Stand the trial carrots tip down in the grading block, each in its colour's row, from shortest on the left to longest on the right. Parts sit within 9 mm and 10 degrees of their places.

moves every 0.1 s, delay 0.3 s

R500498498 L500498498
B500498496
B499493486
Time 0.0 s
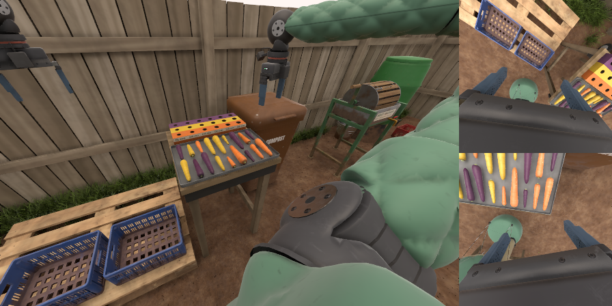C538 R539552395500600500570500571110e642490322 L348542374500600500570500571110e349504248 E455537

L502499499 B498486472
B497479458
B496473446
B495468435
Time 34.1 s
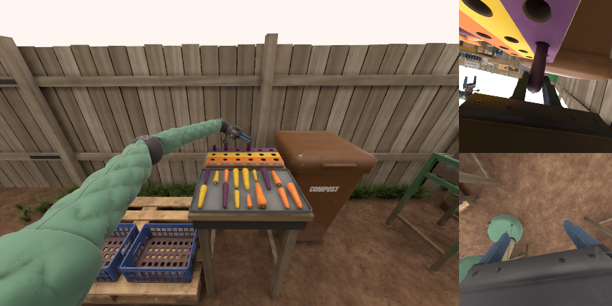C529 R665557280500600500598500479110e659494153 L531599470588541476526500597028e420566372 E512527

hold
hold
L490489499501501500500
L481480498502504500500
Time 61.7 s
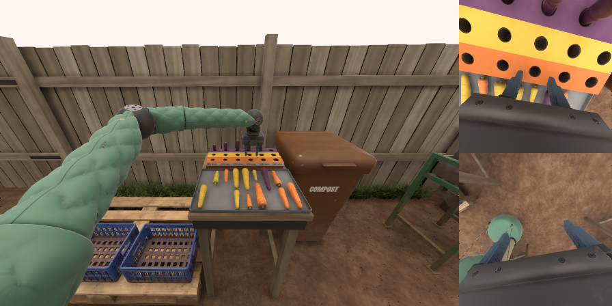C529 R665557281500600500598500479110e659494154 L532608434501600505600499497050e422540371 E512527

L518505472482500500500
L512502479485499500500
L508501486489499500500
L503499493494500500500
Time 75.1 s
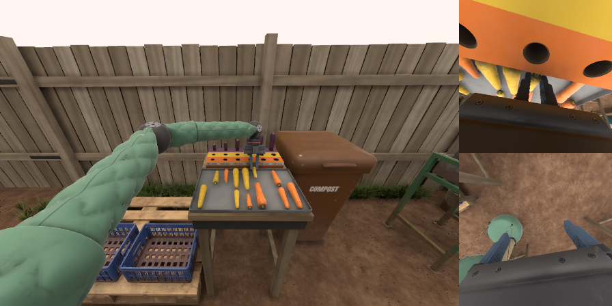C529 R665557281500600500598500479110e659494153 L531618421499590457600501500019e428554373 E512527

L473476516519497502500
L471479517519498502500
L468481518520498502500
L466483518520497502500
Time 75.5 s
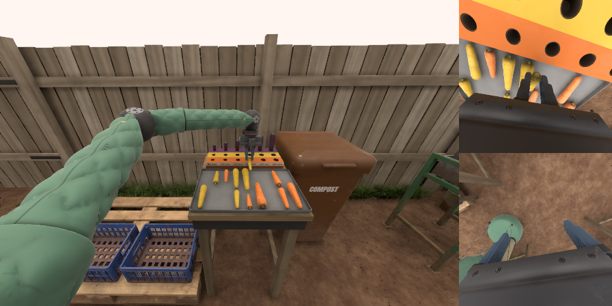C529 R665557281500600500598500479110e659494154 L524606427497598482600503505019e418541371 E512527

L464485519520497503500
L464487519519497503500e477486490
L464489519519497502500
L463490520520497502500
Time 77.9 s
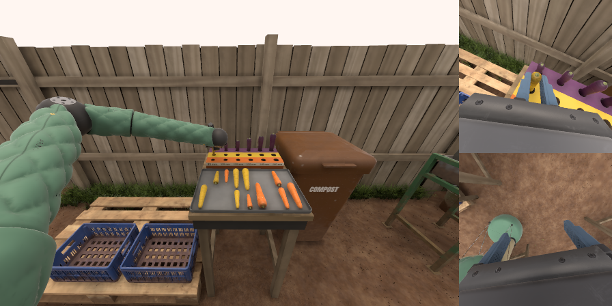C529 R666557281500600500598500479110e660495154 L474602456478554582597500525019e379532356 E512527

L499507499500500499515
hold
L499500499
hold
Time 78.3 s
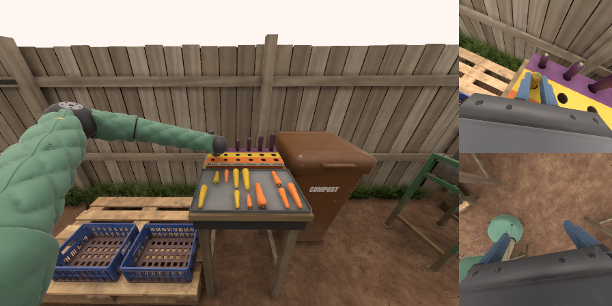C529 R666557281500600500598500479110e660495154 L474608456479554582597500525019e379534357 E512527

hold
hold
L502496493495501500500
L504494486490502499500
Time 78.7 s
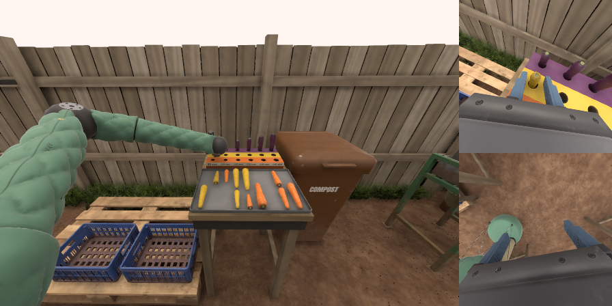C529 R666557281500600500598500479110e660495154 L474608456479554582597499525034e379535357 E512527

L507493479486502498500
L508497475483502498500
L511499470481502498500
L513500467480503497500
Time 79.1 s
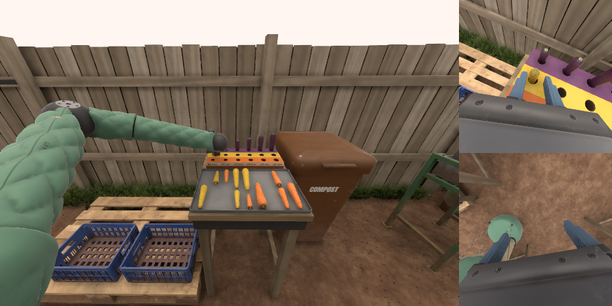C529 R666557281500600500598500479110e660495154 L475607452481561577597501524034e379533356 E512527

L515500464480503497500
L514501462481502498500e506496502
L516501459481502498500e508497503
L518502456480503497500e508500504
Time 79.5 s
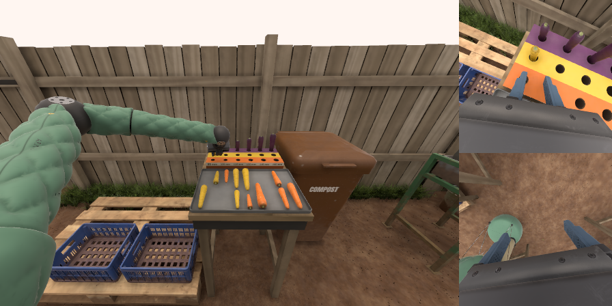C529 R666557281500600500598500479110e660495154 L480607440485580559598503520034e378531355 E512527

L518503455480503497500e508503505
L517504456481502498507e510504506
L518505455480502498500e510507507
L519504456480503498500e511509508
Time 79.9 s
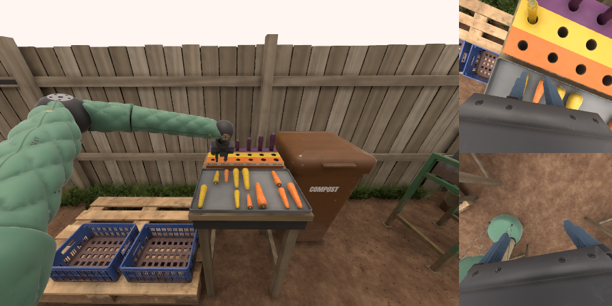C529 R666557281500600500598500479110e660495154 L487608424490593536599505515034e379529355 E512527

L517503458481503497500e511510508
L516503458481503497500e511511508
L515503459481502497500e512511508
L515502461480502498500
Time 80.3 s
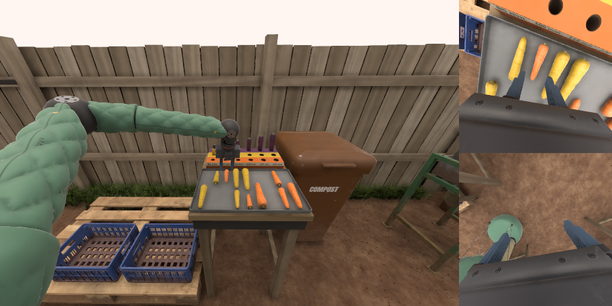C529 R665557281500600500598500479110e660495154 L495610406493599510599506510041e382530357 E512527

L514501466480503498500
L512501470481503498500
L509501474481502497500
L507500477481502497500
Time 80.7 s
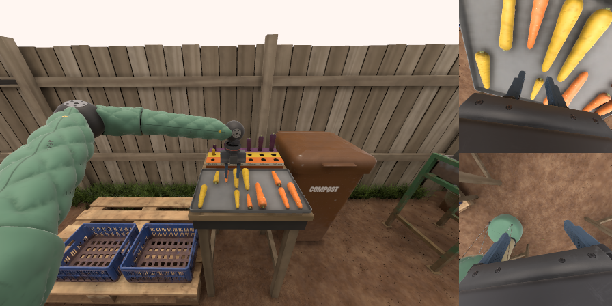C528 R665557281500600500598500479110e659495154 L502611388497598480600504504041e386535360 E512527

L505499483484502498500
L503499489489502499500
L501499494494501499500
L500499497
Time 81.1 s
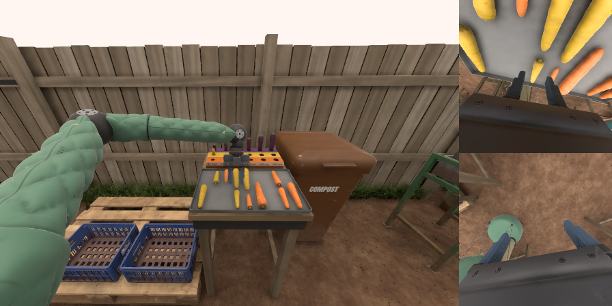C529 R665557281500600500598500479110e659495154 L506612380499591458600501501041e388541362 E512527

hold
hold
L499510500e506504503
L499521500e507509504
L498526500e506513504
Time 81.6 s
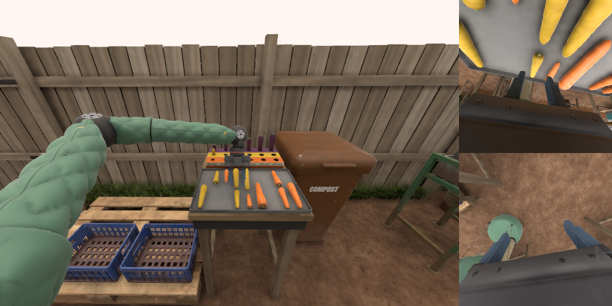C529 R665557281500600500598500479110e659495154 L507612378499587451600500499041e389544363 E512527

L498523500e506514504
L499517499e504511503
L499510499e506506503
L499504499e504504502
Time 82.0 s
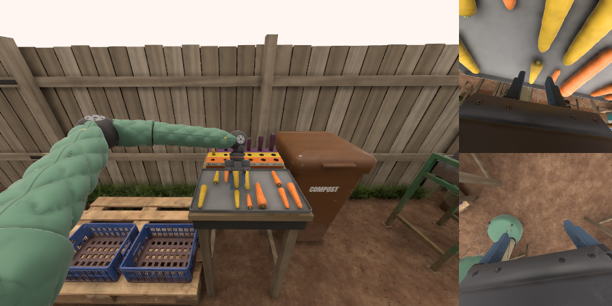C529 R665557281500600500598500479110e659495154 L507619378499587451600500499041e390546363 E512527

hold
hold
L499499500500500500495
hold
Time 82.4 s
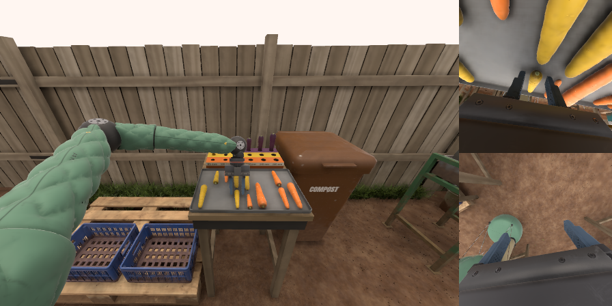C529 R665557281500600500598500479110e659495154 L507624378499587451600500499041e390548364 E512527

hold
L499499499500500500495
hold
L498499499500500500495
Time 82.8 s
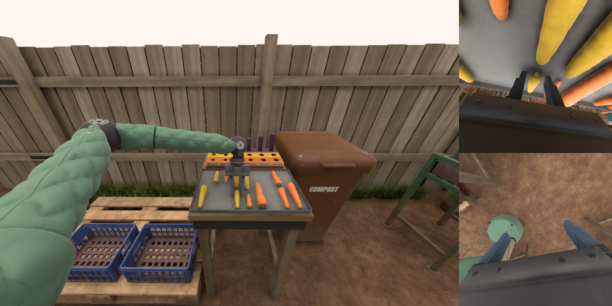C529 R665557281500600500598500479110e659495154 L507624378499587451600500499036e390549364 E512527

hold
L499499499500500499495
hold
L499498499500500500495
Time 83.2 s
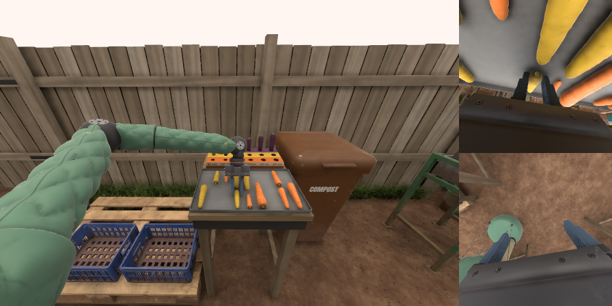C529 R665557281500600500598500479110e659495154 L506624378499587451600501499026e390549364 E512527

hold
L499499500500500500495
L499499500
hold
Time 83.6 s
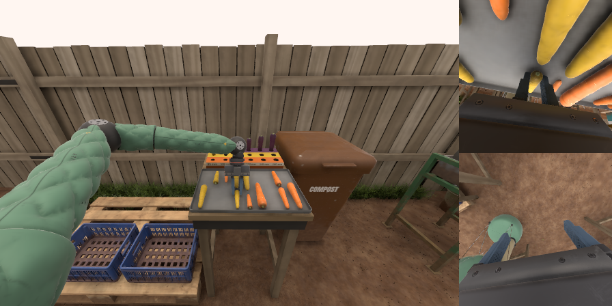C529 R665557281500600500598500479110e659495154 L506624378500587451600500499022e390549364 E512527

hold
L498490503505500500500
L498481508510500500500
L497476514514500500500
L496478519517500500500
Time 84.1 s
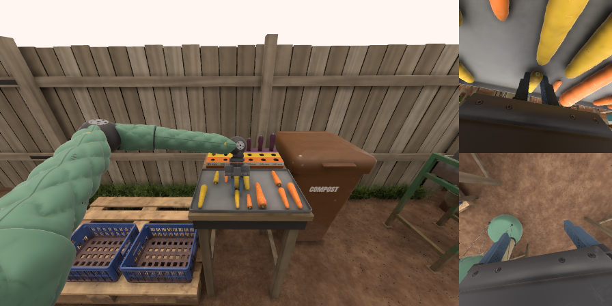C529 R665557281500600500598500479110e659495154 L506624378500587451600500499022e390549364 E512527

L495477526519500499500e497478495
L494478530519500499500e498478495
L493478534519500500500
L491478537520500500500
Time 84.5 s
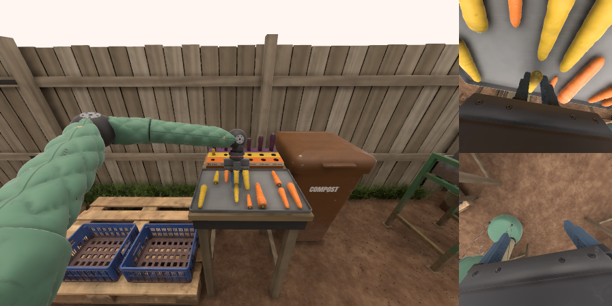C529 R665557281500600500598500479110e659495154 L506617383499595468600500500022e388542362 E512527

L491478540520500500500
L491478542519500500500e499487496
L491479545520500500500e501487497
L491479546520500500500e500489497
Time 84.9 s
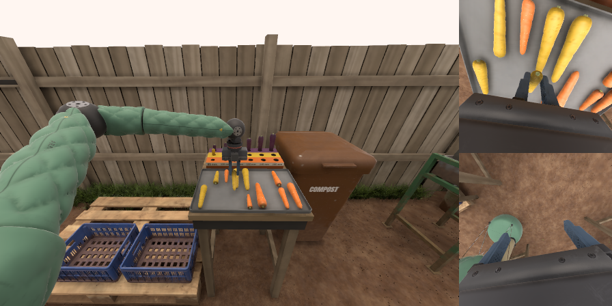C529 R665557281500600500598500479110e659495154 L503608397500600494600500500022e385533359 E512527

L490481544520500500500e500493498
L490482544519500500500e501495499
L491483544519500499500e501498500
L491484542519500499500e501498500
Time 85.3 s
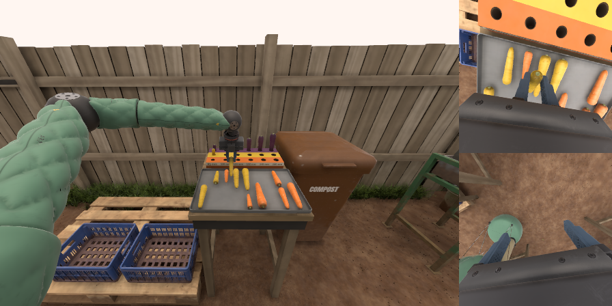C529 R665557281500600500598500479110e659495154 L500600416500598522600500499022e383528357 E512527

L491486541520500500500
L492487538520500500500
L493489535520500500500
L493491531520500500500
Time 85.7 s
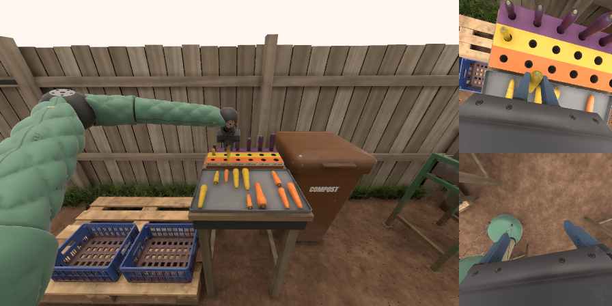C529 R665557281500600500598500479110e660495154 L496594434500589546600500500022e382526356 E512527

L493494527520500500500
L495495521519500499500
L496499515516500499500
L497501509512500500500
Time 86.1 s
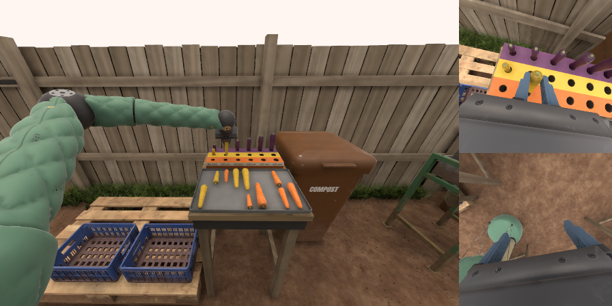C529 R665557281500600500598500479110e659495154 L494589449500573569600500500022e382526356 E512527

L498502504507500500500
hold
hold
L498498499
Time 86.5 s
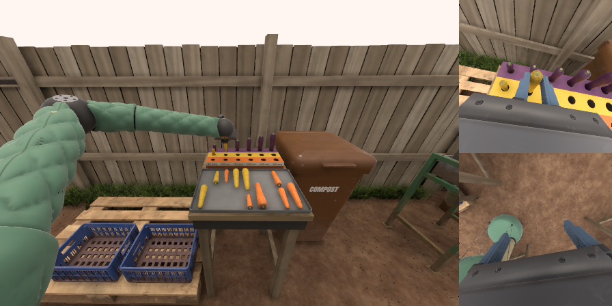C529 R665557281500600500598500479110e660495154 L492589456500556583600500500022e381530356 E512527

hold
hold
L499508499
L499518499e506507505
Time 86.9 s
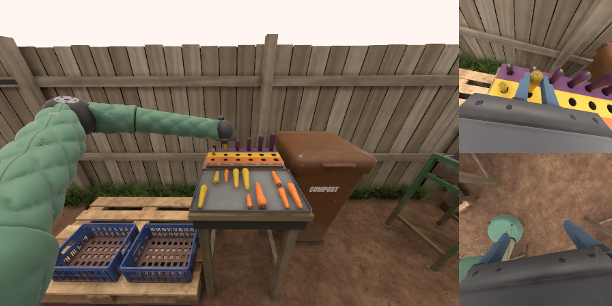C529 R665557281500600500598500479110e659495154 L492589456500554584600500500022e381531356 E512527

L499527499
L499527499
L499526499
L499519499
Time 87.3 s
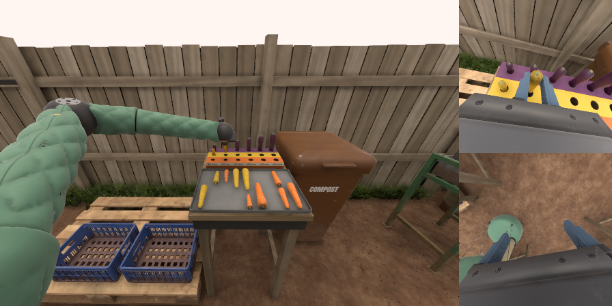C529 R665557281500600500598500479110e660495154 L492593456500554584600500500022e381532357 E512527

L499512499
L499506499500500500515
hold
hold
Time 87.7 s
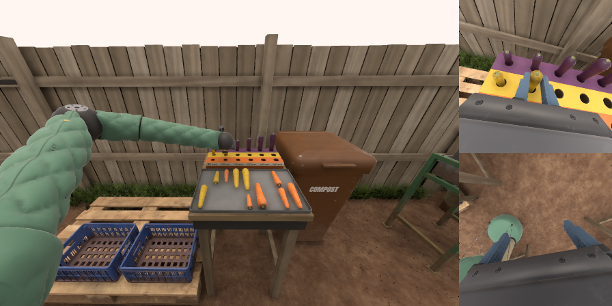C529 R665557281500600500598500479110e660495154 L492604456500554584600500500022e382537359 E512527

hold
hold
hold
L497494488
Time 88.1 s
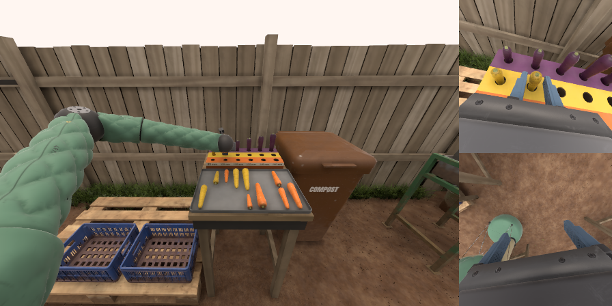C529 R665557281500600500598500479110e660495154 L492605456500554584600500500037e382538359 E512527

L495491475499500500500
L492493461495500500500
L490498452491500500500e485491490
L488503448488500500500e484492489
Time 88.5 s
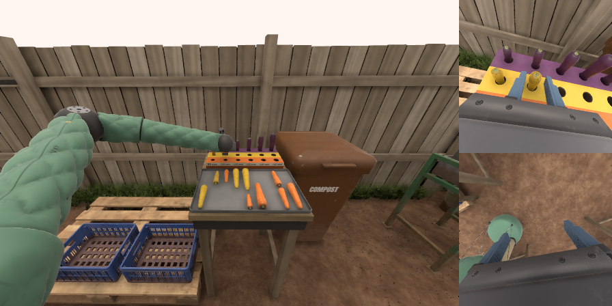C529 R665557281500600500598500479110e659495154 L492605455500554584600500500037e382538358 E512527

L488507447487500500507e483494489
L488509448486500500500e484497490
L488511446485500500500e484498490
L487511446485500500500e485500490
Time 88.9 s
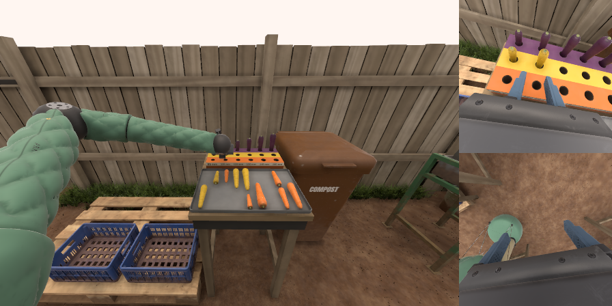C528 R665557281500600500598500479110e660495154 L489604437500562578600500499037e374534354 E512527

L487511448487500500500e487502491
L489509458491500500500e489503493
L492507469e493503496
L496504484
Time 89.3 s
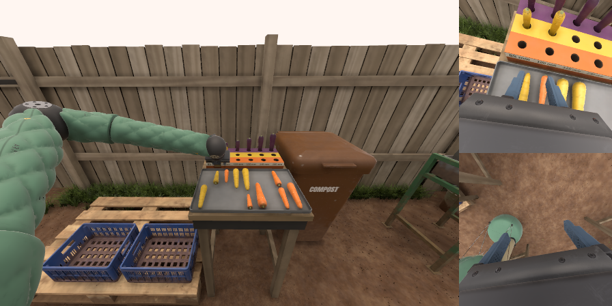C528 R666557281500600500598500479110e660495154 L484608416501576565600500499044e366533349 E512527

L498501494
hold
hold
hold
